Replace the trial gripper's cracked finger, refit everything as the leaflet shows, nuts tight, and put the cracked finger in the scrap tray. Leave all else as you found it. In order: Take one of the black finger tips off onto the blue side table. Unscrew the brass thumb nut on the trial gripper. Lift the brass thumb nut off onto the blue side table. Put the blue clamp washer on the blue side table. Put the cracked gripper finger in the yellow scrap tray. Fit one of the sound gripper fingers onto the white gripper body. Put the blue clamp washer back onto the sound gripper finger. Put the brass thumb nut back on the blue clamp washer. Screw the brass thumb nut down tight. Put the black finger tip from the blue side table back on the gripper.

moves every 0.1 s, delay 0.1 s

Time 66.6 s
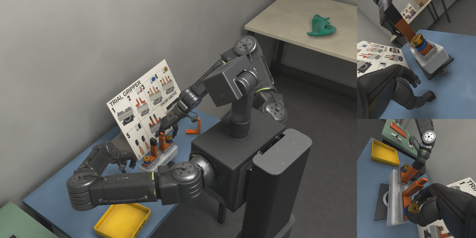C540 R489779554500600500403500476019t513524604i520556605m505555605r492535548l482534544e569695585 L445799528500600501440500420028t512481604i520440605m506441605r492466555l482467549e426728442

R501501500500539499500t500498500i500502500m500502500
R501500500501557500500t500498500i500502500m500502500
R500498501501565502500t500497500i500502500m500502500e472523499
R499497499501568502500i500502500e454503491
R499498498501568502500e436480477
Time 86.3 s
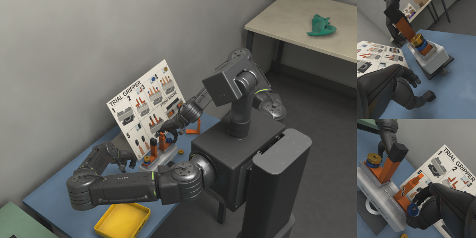C540 R488783554500600500411500546033t512516604i519562606m505562606r492534555l482533550e564710588 L445799528500600500440500420028t512481604i520440605m506441605r492466555l482467549e426728442

Rt500505500m500495500
Ri500497499m500498499
R501498500t501508499i499495499m500496499r500500498l500500498
R501491500i499495499l501500498
R501482500t500506499r500500497
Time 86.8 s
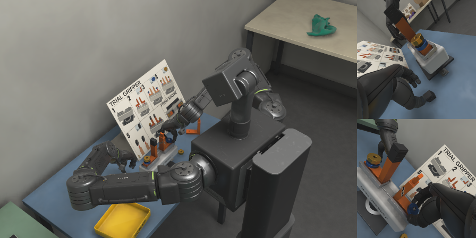C540 R488783554500600500411500546023t513521605i520556605m505557605r492534554l482533549e564710588 L445799528500600501440500420028t512481604i520440605m506441605r492466555l482467549e426728442

R501477500500498500500l501500498
R501477501500496500500t500505498i500497499m500499499r500500498l500500498
R499485504500494500500t501504499r500500498
R497496510500492500500r500501498l500501499
R493509520500488500500r500501499e510502502
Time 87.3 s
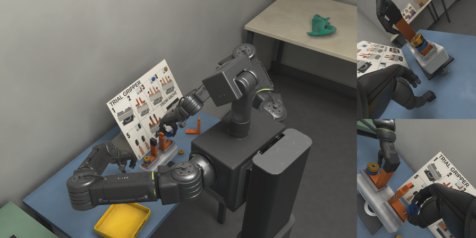C540 R488775555500600500409500541023t512521604i520556605m505557605r492534551l482533547e568706588 L445799528500600501440500420028t512481604i520440605m506441605r492466555l482467549e426728442

R490518529500484500500t501507499m500498500l500501499e509505502
R488526533500481501500t501509498i499496499m500497499r500501499l500500499e506508502
R489532532500479501500t501509498i499495499m500496499r500501498l500500498
R492539525500478501500t501509498
R495544517501477501500r500500498l500501498e490523501
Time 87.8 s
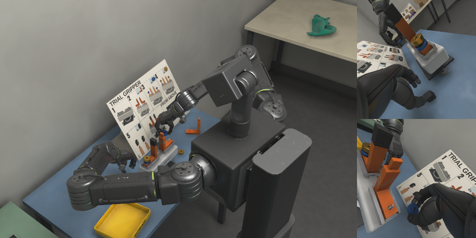C540 R484785568500600500401500516022t513522604i520556605m505556605r492535549l482534545e571708589 L445799528500600500440500420028t512481604i520440605m506441605r492466555l482467549e425728442

R498549509501478501500t500507498r500501498e489528501
R500551503500478501500t500506498i499496499m500497499r500500499e488536500
R501546500500481500500t500505499m500498499r500500501l500500501e490533499
R501538499500485500500e491529498
R501528499t501509498i499495499m500496499e494522498
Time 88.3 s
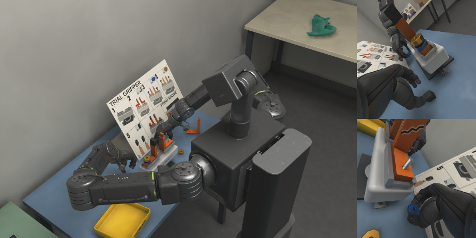C540 R483806571500600500401500483022t512521604i520556605m505556605r492536548l482535544e566719589 L445799528500600500440500420028t512481604i520440605m506441605r492466555l482467549e425728442

R501520498500496501500t501511498r499500500e495518498
R501512499r499500499l500500499e500513499
Rt501506499i500496499m500498499e498508499
Rt501504499i500497499l501500500
Rr500500501l501499501
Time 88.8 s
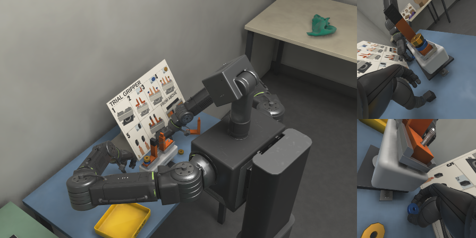C540 R482813571500600500403500478022t512522604i520556605m505556605r491536548l481535543e565727588 L445799528500600501440500420028t512481604i520440605m506441605r492466555l482467549e425728442

Rm500498500r500499502l501499502
Rt500503500i499498500m500499500r500500501 L501498500t500499500m500501500
Rt500501500i500499500r500500499l500501500 L501489500i500501500
Rt500499500i500501500m500500499l500500499 L501478499
Rt500499500i500501500m500501500l500500499 L501461499
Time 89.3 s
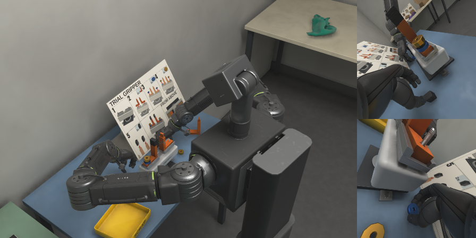C540 R482813571500600500403500478023t513521604i520556605m505557605r491535549l482534545e565727588 L445797528500600501440500420027t512480604i520441605m506441605r492466555l482467549e425728442

R501499499t500498500i500502500m500502500l500500499 L501449500
R501491499t500497500i500503500m500503500 L504440501e499475495
R501482499t500495500i500505500m500504500e500494501 L508439503e500474499
R501473499i500505500r500500502l500500501e505484502 L517444507e500476505
R502470499t500498500i500503500r500499504l501499503 L526452512e501477514
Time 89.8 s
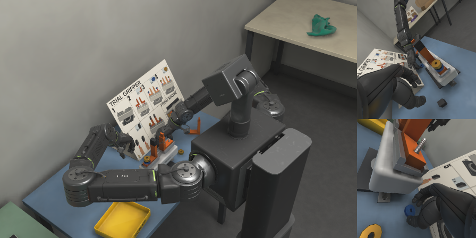C540 R482809571500600500403500478031t512517604i521561605m505561605r491535548l481534544e566725589 L447774529500600501440501420026t512480604i520441605m506442605r492466555l482467549e425719439

R503467499500501500500m500501500r500499503 L537460518
R505469500l501498503 L546470522
R512467501500502500500i499500500r500500502l501499502 L553477526
R521464503500503500500l500499502 L555482527
R530458504500503500500e538477501 L552485525e508483541
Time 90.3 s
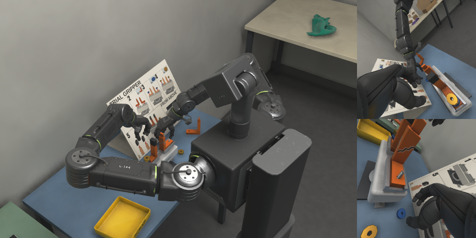C540 R485795572500600500402500480034t512516604i520563605m505562605r491534552l482532548e571717590 L465759538500600500440500420026t512480604i520441605m506442605r492466555l482467549e426709448

R536452505500504500500r500500502l500500501e545476498 L544488520e509485536
R537449505500504500500e548478496 L532495514e508490527
R536452504500504499500l500501501e547484493 L522503509
R529461503r500500501e538490493 L511514504
R521472502499502499500e526494494 L505522501
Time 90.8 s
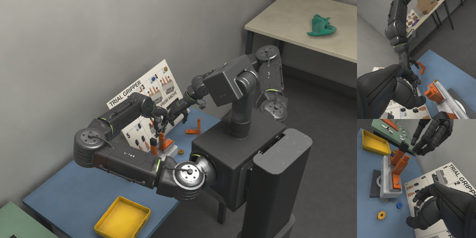C540 R500774574499600501401499486034t512516604i520563605m505562605r491534555l482533549e591708588 L481757545500600500440500420026t512480604i520441605m506442605r492466555l482467549e430703463

R511484501 L501528499
L500529499
L500527499
L500523499
R501499498 L500515498
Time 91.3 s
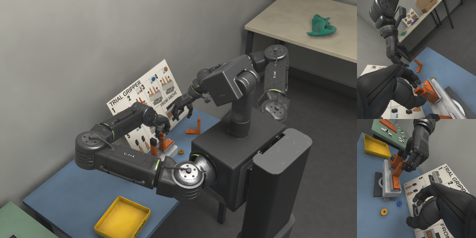C540 R504769575500600500401500487034t512516604i520563605m505562605r491534555l482533550e599706586 L482769546500600500440500420026t512480604i520441605m506442605r492466555l482467549e430709465

hold
hold
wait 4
R499499498
L500499498
hold
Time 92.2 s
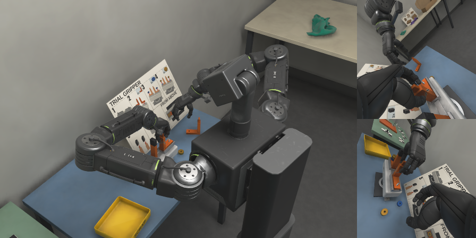C540 R504769574500600500401500487034t512516604i520563605m505562605r491534555l482533550e599706586 L482771546500600500440500420026t512480604i520441605m506442605r492466555l482467549e429711466

hold
L500500499
hold
Lt500497500i500503500m500503500
Lt500495500i500505500m500505500
Li500505500m500505500
Lt500496500i500505500m500505500
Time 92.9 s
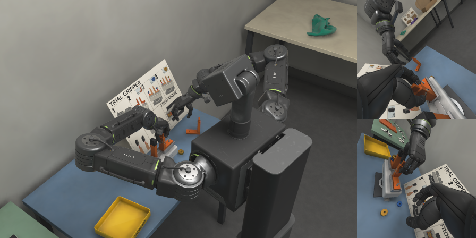C540 R504769574500600500401500487034t512516604i520563605m505562605r491534555l482533550e598706586 L481772546500600500440500420021t513478604i520444605m506444605r492466555l482467549e429711465

Lt500496500i500504500
Lt501494499i500503499m500503499
Lt502477491i498512496m499511495r500500498l501500499
Lt504467483i497517493m499517491l501500498
L500498499t504470485r500500497
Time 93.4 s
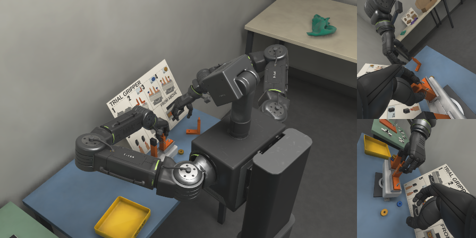C540 R504769574500600500401500487034t512516604i520563605m505562605r491534555l482533550e598706586 L481772546500600500440500420010t513472604i520449605m506449605r492466555l482467549e429711465

L500490499t504472486i498515494m498515493l500500498
L500481499t503476489i499512495m496512494r500500498l500500498
L501473498t502482493i499509497m497509496r500500498
L501468498t501487496i499506498m498507497r500500498l500500498e502484497
L501461499t500491497i499505499m499505498r500500498e503480497
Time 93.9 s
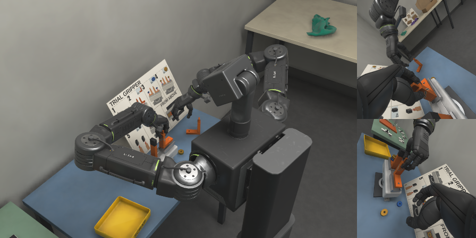C540 R504769574500600500401500487034t512516604i520563605m505562605r491534555l482533550e598706586 L481766546500600500440500420008t513471604i520450605m506450605r492466551l482467546e429709464

L501453499500499500500t500494498i500503499m500504499r500500498l500499498
L500446499500497500500t500495499m500503499r500499498
L500443497t500497499i500502499m500502499
L498447494500497500500t500496499m500503499r499499500e504478491
L496456489500497500500l500500501e503481487
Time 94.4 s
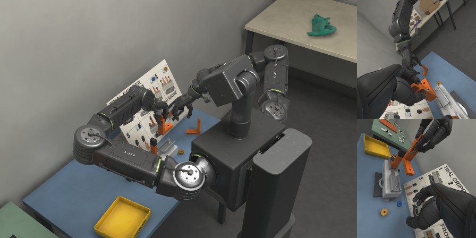C540 R504769574500600500401500487034t512516604i520563605m505562605r491534555l482533550e599706586 L481746545500600501442500419011t513473604i520450605m505450605r492466549l482466544e431699462

L492469482500497499500t500492498i499503499m500504498
L489480476500497499500t501488496i499505498m499506497
L485494468499497500500r500499499l500500499
L482505461499497500500t501488496i499506498
L478516454500497500500t501485495i499508498m500508497r500499498l500499499e493516450
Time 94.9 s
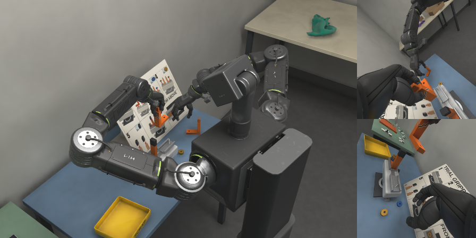C540 R504769574500600500401500487034t512516604i520563605m505562605r491534555l482533550e599707586 L477733538500600501446501416010t513472604i520450605m505450605r491465549l482466544e430694452

L476523450500497500500t501482493i499509497m500509496l500499499e495521444
L475527447499497500500e499523440
L475528446499497500500t501485494i499508497m499508496
L475528446499497500500t501487496i499506498m499507497
L475528446499497500500t501489497i499505499m499506498
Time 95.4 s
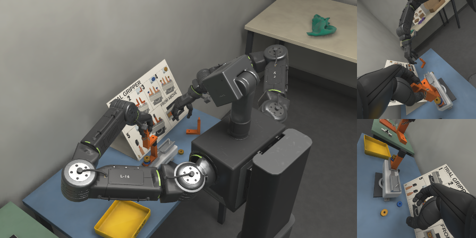C540 R504769574500600500401500487034t512516604i520563605m505562605r491534555l482533550e599707586 L466742516500600501450501413009t512472604i520450605m505450605r491464547l481465543e428703427

L475529446499497500500t501489497
L475529446499497500500t501491498i499504499m500505498
L475529446499497500500t501493498i499503499m500504498
L475528446499497500500t501495499m500503499r500500501
R501500500 L475529446499497501500t500496499i500502499m500502499l501501501
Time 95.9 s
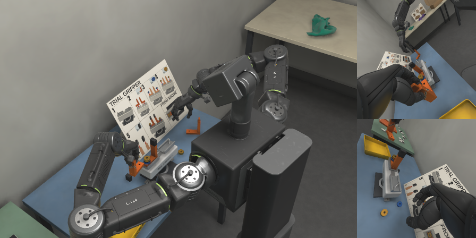C540 R504769574500600500401500487034t512516604i520563605m505562605r491534555l482533550e598707586 L454755493501600501454501411010t512473604i520450605m505450605r491464547l481465543e437717399

L475530447499497501500t500497499i500502499r500501502l501501502e541519459
L478536453499496501500t500497499i500501499r500501503l501501503e537516467
L481541460499496500500t500498499i500501500m500501499r500501503e530511476
L486547470t500497499l500501502e520507485
L491547480499497500500t501492498i499503499m500503498
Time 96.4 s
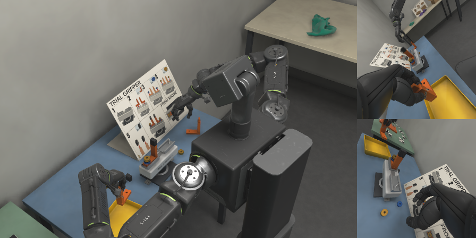C540 R504769574500600500401500487034t512516604i520563605m505562605r491534555l482533550e598707586 L443769472500600501459501409011t512474604i520449605m505450605r491465551l482466546e454724381

L496540489t501488497i499506498m500506498r500500499l500500499
L499530495499498501500t501485495i499507497m500508497r500500498
L501517498t501485495i499508497l501499498
Lt501488496i499506498m499507497r500499498
Lt501490497i499505499m499505498r500499498l500499498
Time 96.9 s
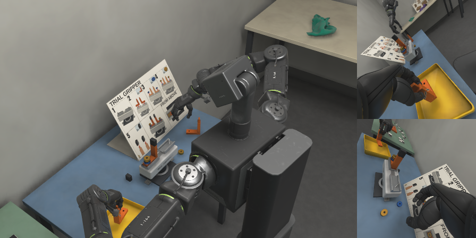C540 R504769574500600500401500487034t512516604i520563605m505562605r491534555l482533550e598707586 L440786467501600500462500407009t512472604i520450605m506450605r491465550l482466545e456725380

Lt501491497i499504499
Lt501493498i499504499m500504498r500499498
Lt501494499i499503499m500503499r500499499
Lt500496499i500502499r500500501l500500501
Lm500502499r500501502l501501502
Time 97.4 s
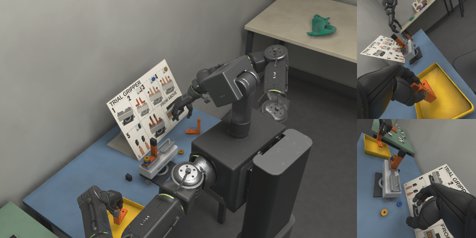C540 R504769574500600500401500487034t512516604i520563605m505562605r491534555l482533550e598707586 L440786467500600500462500407010t513473604i520450605m506450605r492464547l482465543e456725380

Lt500497499r500501503
Li500501500l501501502
L502499500t500495499i499502500r500501502
Lt501491498i499504499m499504499r500500501
Lr500499498l500499499
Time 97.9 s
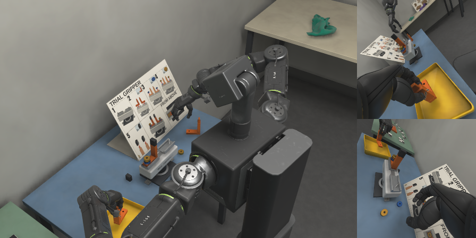C540 R504769574500600500401500487034t512516604i520563605m505562605r491534555l482533550e598707586 L440786467500600500462500407011t512473605i520449605m506450605r492465551l482466546e456725380

L501500500t501493498i500503499r500499498
Lt500495499m500503499
Lt500496499i500502499m500502499
L501503500501500499500t500498499r500501501l500501501
L501511500502500498500i499501500m500501499r500501502l500501502
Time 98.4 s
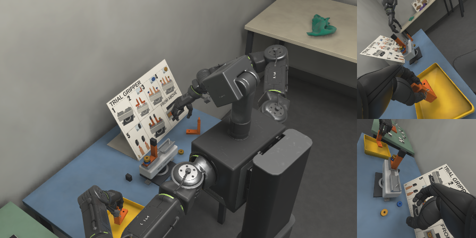C540 R504769574500600500401500487034t512516604i520563605m505562605r491534555l482533550e598707586 L441786467500600500462500407011t513473605i520450605m505450606r492465549l482465545e456725380

L500519499502500497500r500501503
L500524499502500497500t500495499m500502499l500500502
L500523499502500497500t501491497i500504498m500504498r499500500l501500500
L501519499t501489497i499506498m500506498r500500498l500499498
L501513499
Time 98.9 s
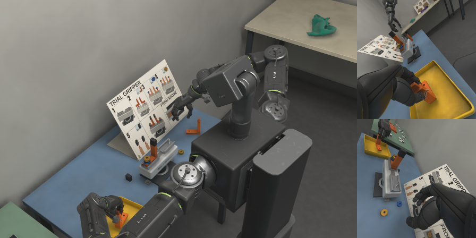C540 R504769574500600500401500487034t512516604i520563605m505562605r491534555l482533550e598707586 L440794467505600503462504408011t513473604i520449606m505450605r492466552l482466547e453725382

Lt501487496i499507498m500507497r500500498
Lt501486496r500500498l500499498
Lt501488497i500506498m499505498
Lt501491497i499504498m499504498r500499498
Lt500493498i499503499m499503499
R503501503500500499500t500501500i500499500 Lt500497499i500502499m500502499
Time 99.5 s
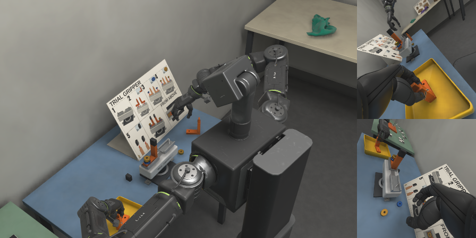C540 R504769574500600500401500487034t512516604i520563605m505562605r491534555l482533550e598707586 L441798467505600503462505407009t513472604i520450605m505450605r492465548l482465543e452725382

R507505508500502498500t501516497i500492499m500493498r500500499l501500499 Lt500499500i500501500m501500500r500501501
R514511517501504496500t500502500i500498500m500498500r500500501l501500500 Lt500501500i500499500m501499500
R520517526501506494500t501516496i499492498m500492498r500500499 Lt500501500i500498500m500499500
R525522533501507492500t500494501i500502500m500502501r500500501l500500501 L501495500t500502500i500498500m500498500
R528525537500508491500 L501487500t500503500i500497500m500497500
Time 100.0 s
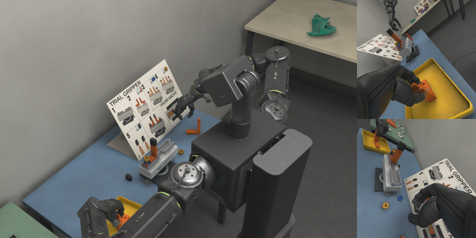C540 R508772579504600500401504491021t513524603i519558605m505558604r492534555l482533550e601708586 L440798467505600503462505407013t512474605i520449605m506449605r492466549l482465543e452725382

R530526538501509491500i501504501 L501478500t500508500i500492500m500491500r500500502l500500501
R529525537501509491500 L501472500t500509500i500490500m500490500l501502503
R524521531501507492500 L501470500r500500504l500501503
R517514522501505494500 L501471501t500503500l500502504
R511509513 L502474505500499500500r500500503l500501503
